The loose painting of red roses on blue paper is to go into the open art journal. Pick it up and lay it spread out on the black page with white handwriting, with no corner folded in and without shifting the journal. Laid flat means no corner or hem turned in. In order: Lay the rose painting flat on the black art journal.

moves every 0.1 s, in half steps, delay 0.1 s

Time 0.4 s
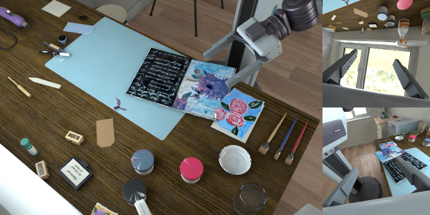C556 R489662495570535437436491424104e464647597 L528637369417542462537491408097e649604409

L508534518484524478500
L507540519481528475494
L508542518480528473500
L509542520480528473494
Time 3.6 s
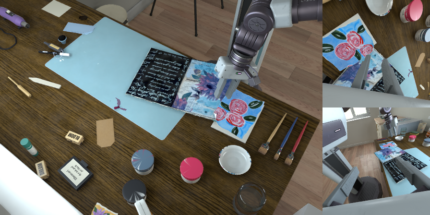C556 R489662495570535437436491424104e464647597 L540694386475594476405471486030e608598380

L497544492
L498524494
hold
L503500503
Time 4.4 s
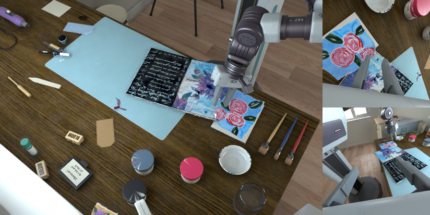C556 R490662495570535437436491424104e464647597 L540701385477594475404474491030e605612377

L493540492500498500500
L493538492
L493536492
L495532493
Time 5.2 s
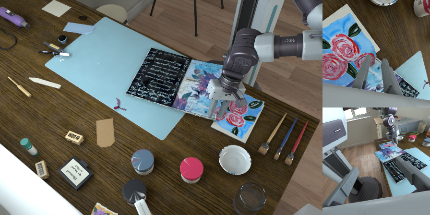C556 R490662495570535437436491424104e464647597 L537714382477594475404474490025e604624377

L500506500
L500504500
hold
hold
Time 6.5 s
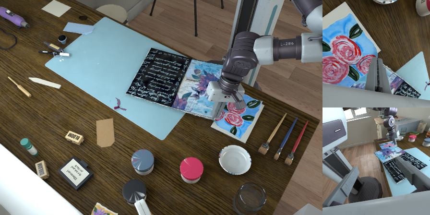C556 R490662495570535437436491424104e464647597 L537716381477594475404474490001e604625377

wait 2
Le497494497
hold
L500496500
Le495496498
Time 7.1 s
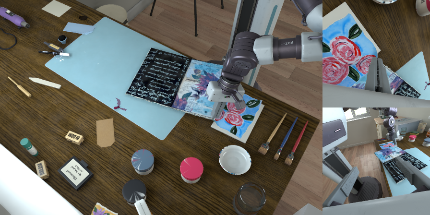C556 R490662495570535437436491424104e464647597 L537716381477594475404474490001e604624377

hold
hold
hold
hold
Re497500499 Le495492498
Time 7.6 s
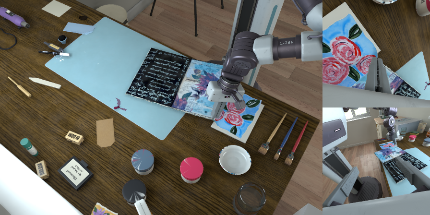C556 R490662495570535437436491424104e464647597 L537716381477594475404474490001e604623377

hold
hold
hold
hold
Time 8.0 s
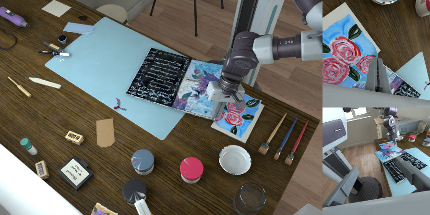C556 R490662495570535437436491424104e464647597 L536716381477594475404474490001e603622376

hold
hold
Re497500499 Le495494498
hold
hold
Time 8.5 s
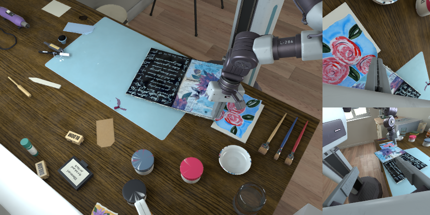C556 R490662495570535437436491424104e464647597 L537716381478594475404474490001e603622376

hold
hold
Le497502499
L503490501e499500498
L503472501e504494501
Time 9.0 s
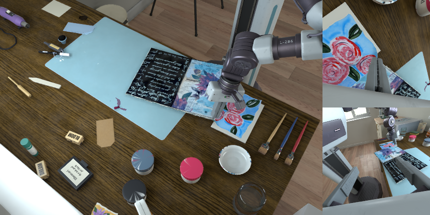C556 R490662495570535437436491424104e464647597 L537716381477594475404474490001e603621376

L499450504e503492501
L496434508501500497500e492492496
L497434510501498496500e480494492
Re497498499 L496446508500498494500e474482492
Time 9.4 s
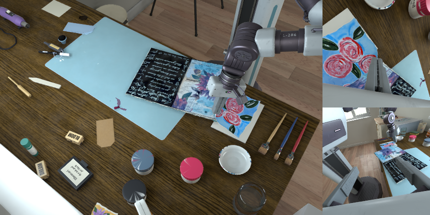C556 R490662495570535438436491424104e464647597 L537708382478594475404474490001e604620376

L496460508e473484490
L498462505501498496500e475482494
Re497498499 L498458505e475478494
Re497500499 L496462508501498496500e475472496
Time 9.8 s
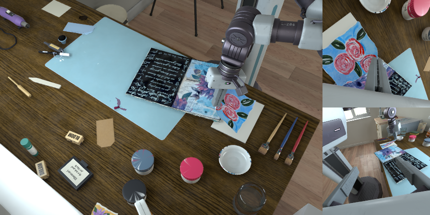C556 R490662495570535437436491424104e464646597 L536700383480595475403477489001e600617375

Re497502499 L496466508e473462497
L494450508501500496500e470438500
L495428510500498494500e465414504
L492406513501496491500e457394511
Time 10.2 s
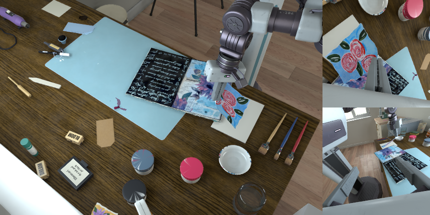C556 R490662495570535437436491424104e464647597 L535693384483596476403480488001e596610375

L484396522501496489500e448386516
L473394533501496489500e437378526
L453408548501494491500e413376536
L432430562502494493500
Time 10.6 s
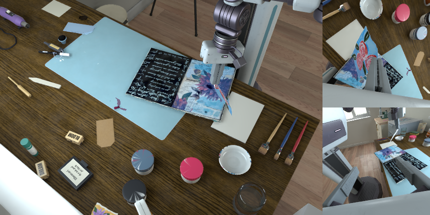C556 R490662495570535438436491424104e464646597 L532674388489596476402486485001e588590377

L417458571501494497500
L409482578500494500500
L413498585501494502500
L421502595e372458565
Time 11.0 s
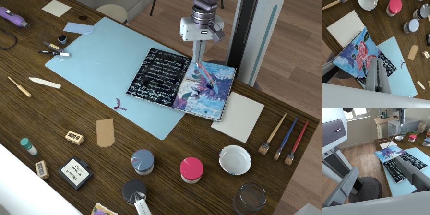C556 R489662495570535437436491424104e464647597 L518665399493597475403488481001e567571386

L432504602501496504500e382468568
L440502608501496504500e389480570
L448504611501494504500e394488573
L450512606501494504500e400494577
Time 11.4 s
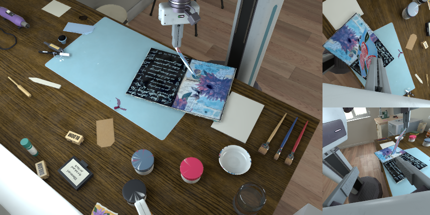C556 R489662495570535437436491424104e464647597 L504665418493596474403487478001e543564399

L443536579500494506500
L435560546499496511500
L434582504498496513500
L436590474498496513500
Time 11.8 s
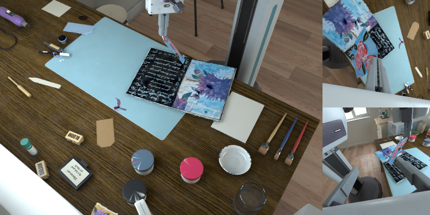C556 R489662495570535437436491424104e464647597 L493671434491596473405484474001e524566412

L443596458498498513500
L448598461498498513500
L457596466496500514500e468602475
L460594469496500512500
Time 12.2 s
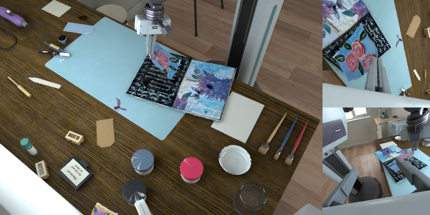C556 R489662495570535437436491424104e464647597 L481689429484595472407476472001e515582410

L467586473497500510500e482594479
L473574476497500510500e492586477
L481564481e494578483
L486552484498500507500e498558488
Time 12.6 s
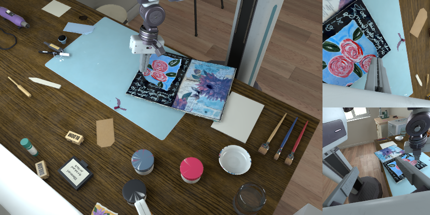C556 R489662495570535437436491424104e464647597 L474706424479593470409470473001e510599407

L489542487e499546492
L494530489e501542491
L498516494
hold
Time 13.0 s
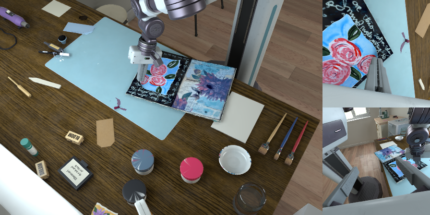C556 R489662495570535437436491424104e464647597 L471715422476592469409467473001e510609405

hold
L502498499
L502498499500500500515
L502496499
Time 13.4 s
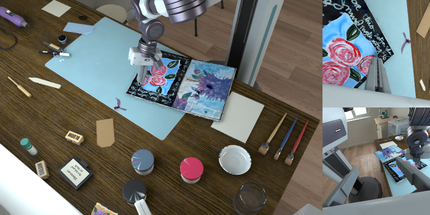C556 R489662495570535437436491424104e464646597 L471716422476592469409467473001e510610404

L503490501500500500524
L503484503
L506478504500500500530
L506468504
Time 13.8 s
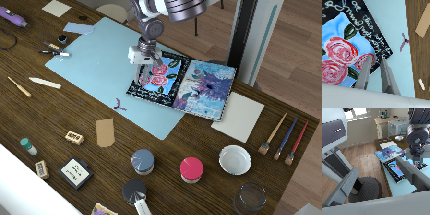C556 R489662495570535437436491424104e464646597 L471714422476592469409467473028e510609404

L508456506500500500540
L510442509500500500540
L510428511500500500540
L513420512500500500540
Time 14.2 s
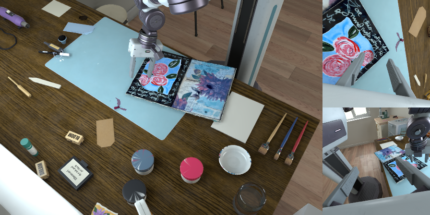C556 R489662495570535437436491424104e464646597 L472705423476592470409467473064e511604404

L513420512500500500536
L510428511e511438513
L510438509e509434520
L507452508e507444521
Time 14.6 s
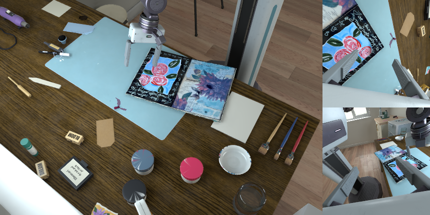C556 R489662495570535437436491424104e464647597 L474691426476592470409467473100e514592405

L506468504e506466513
L503484503
hold
hold
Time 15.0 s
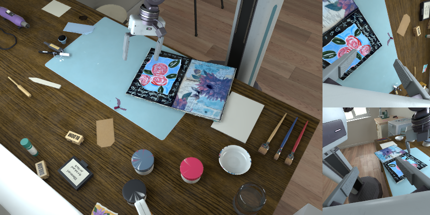C556 R489662495570535437436491424104e464647597 L474685427476592470409467473104e516584408

L504498499
hold
hold
hold
hold
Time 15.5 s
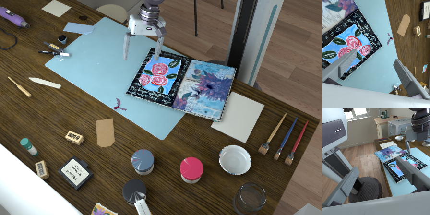C556 R489662495570535437436491424104e464647597 L475685427476592470409468473104e516584408

hold
hold
hold
hold
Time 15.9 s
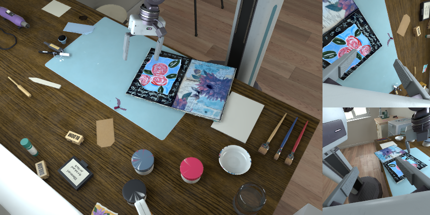C556 R489662495570535437436491424104e464647597 L475685427476592470409468473104e516584408

hold
hold
hold
hold
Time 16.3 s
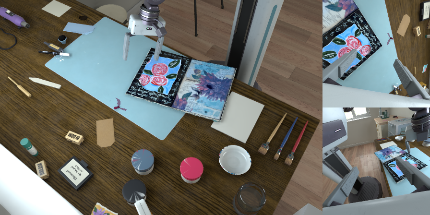C556 R489662495570535437436491424104e464647597 L475685427476592470409468473104e516584408

done
